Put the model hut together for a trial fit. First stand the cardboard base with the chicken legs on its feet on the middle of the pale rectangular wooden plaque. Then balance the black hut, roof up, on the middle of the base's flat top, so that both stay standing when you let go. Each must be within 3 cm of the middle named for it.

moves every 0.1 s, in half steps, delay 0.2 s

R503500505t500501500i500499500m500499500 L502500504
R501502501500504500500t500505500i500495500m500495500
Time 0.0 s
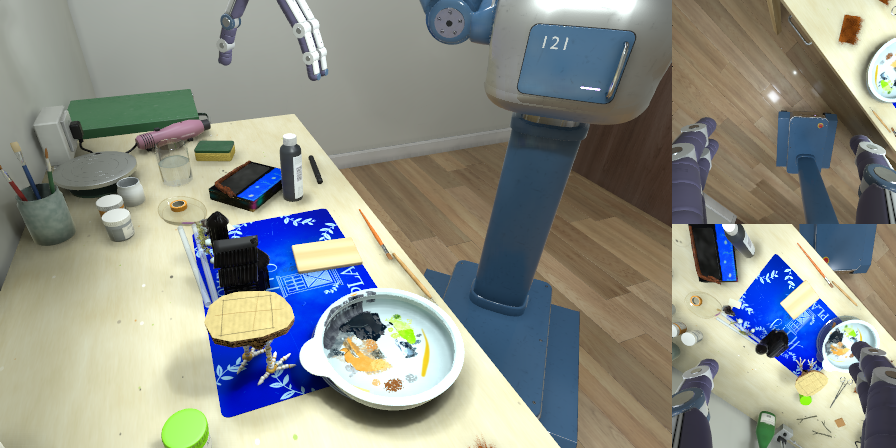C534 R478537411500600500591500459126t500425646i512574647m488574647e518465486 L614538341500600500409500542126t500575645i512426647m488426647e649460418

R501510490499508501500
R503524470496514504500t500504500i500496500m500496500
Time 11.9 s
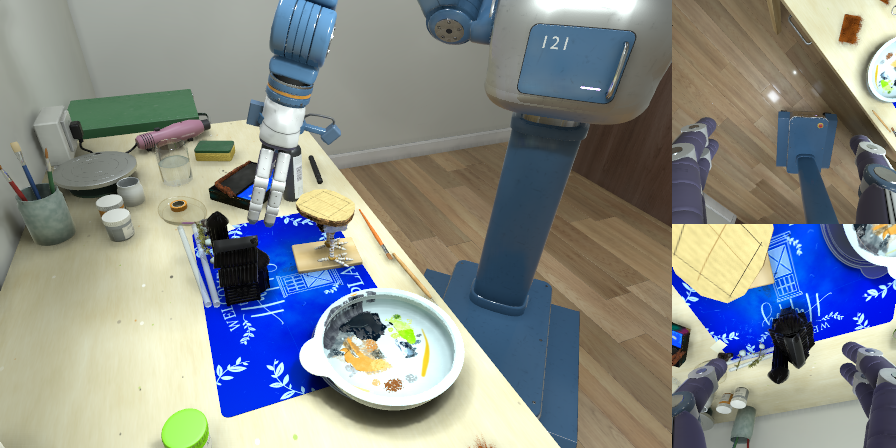C534 R472583399472596497513501401114t500434645i512565647m488564647e516475463 L614538341500600500409500542126t500575645i512426647m488426647e649460418

R496512504
hold
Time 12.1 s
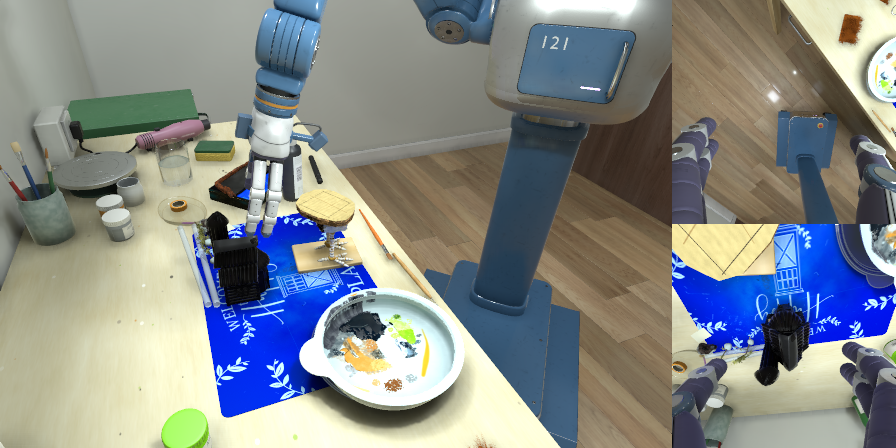C534 R469587397474596493527501404114t500434645i512565647m488564647e512478463 L613538341500600500409500542126t500575645i512426647m488426647e649460418

hold
hold
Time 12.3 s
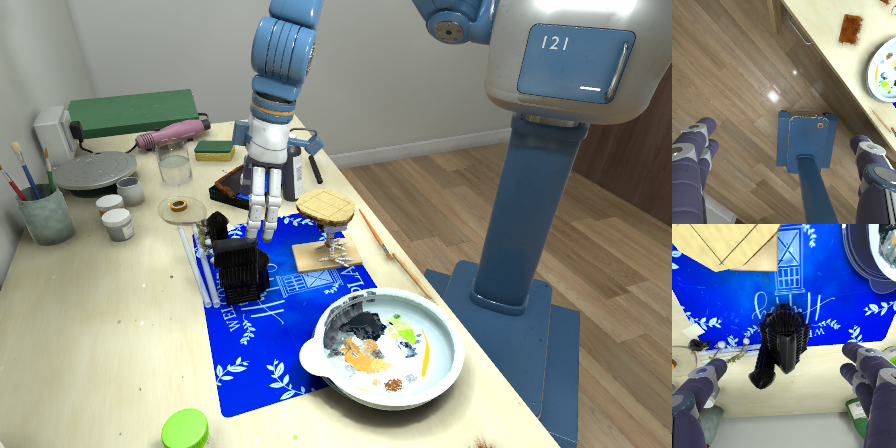C534 R469589397474596492531500405114t500434645i512565647m488564647e511479463 L613538341500600500409500542126t500575645i512426647m488426647e649460418

R499510507
R495524506
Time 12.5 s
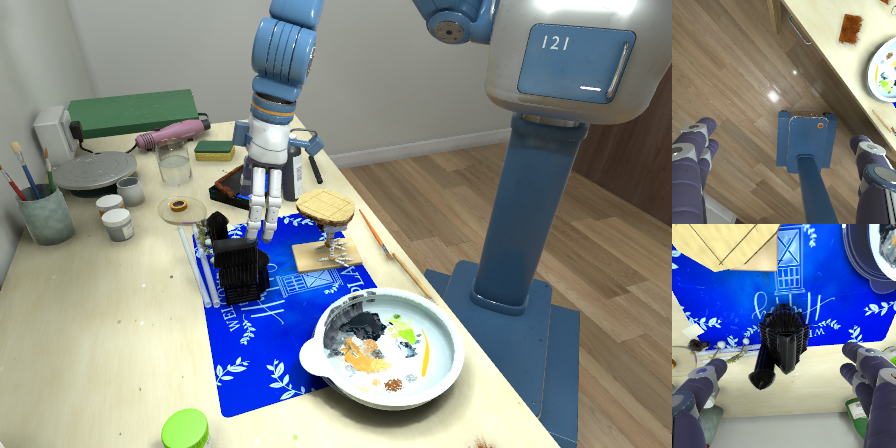C534 R469589397474596492531500405114t500434645i512565647m488564647e511479463 L614538341500600500409500542126t500575645i512426647m488426647e649460418

R487548502
R482570500
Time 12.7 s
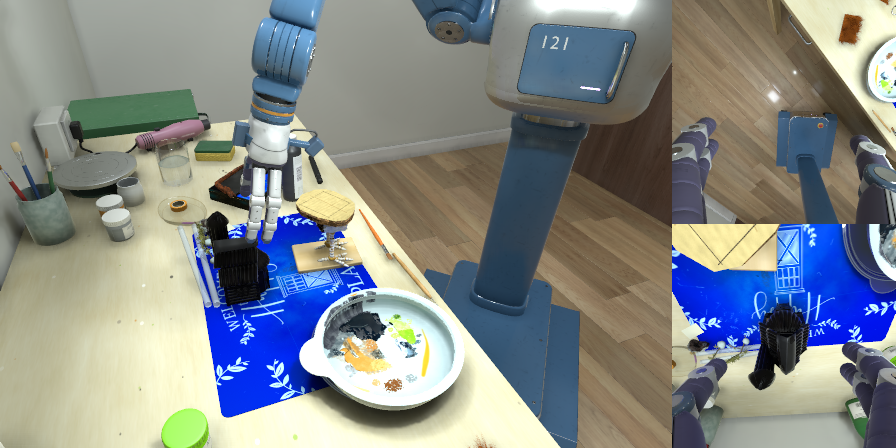C534 R469589397474596492531500405114t500434645i512565647m488564647e511479463 L614538341500600500409500542126t500575645i512426647m488426647e649460418

R479582500499502501500
R479582500t500505500i500495500m500496500
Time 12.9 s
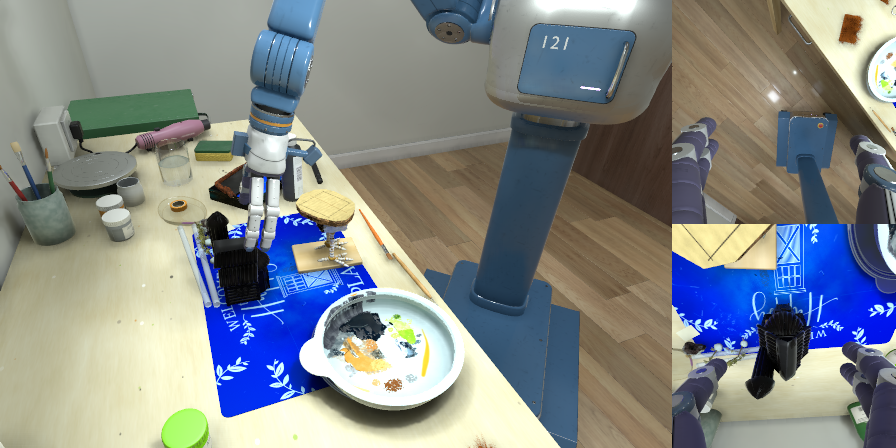C534 R467594396474596492531500405114t500434645i512565647m488564647e509482460 L614538341500600500409500542126t500575645i512426647m488426647e649460418

R483570501
R489552503i500496500
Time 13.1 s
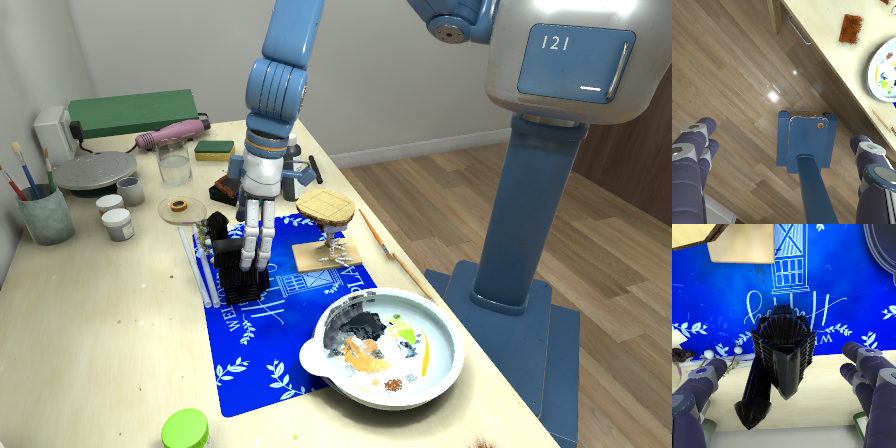C534 R465603395474596492531500405114t500434645i512565647m488564647e507488456 L614538341500600500409500542126t500575645i512426647m488426647e649460418

R493532505t500503501
R495524506t500501500
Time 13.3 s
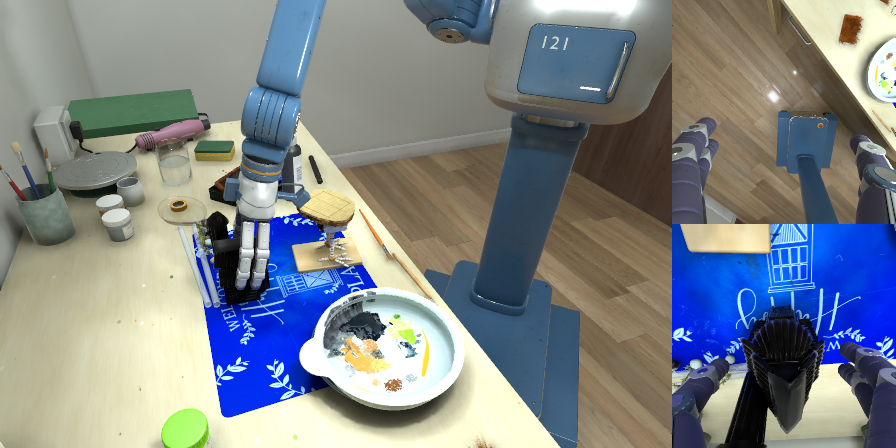C534 R463611395474596492530500405107t500438645i512561647m488562647e506494452 L613538341500600500409500542126t500575645i512426647m488426647e649460418

Rt500501500i500497500m500498500
R500502508t500498500i500499500m500501500
